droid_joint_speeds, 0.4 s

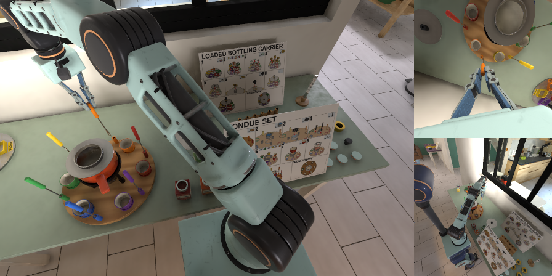R joints -32 53 13 49 -10 79 5, 543 408 272, -1 1 -100, -61 79 1, 12. Torso joints 405. Base. Camera -11 118 750, 55 -13 -83, -23 -97 0

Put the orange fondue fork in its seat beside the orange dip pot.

[0.03, -0.02, 0.00, 0.13, 0.00, -0.10, -0.01, 1.00, 0.000, 0.000, 0.000, 0.000]
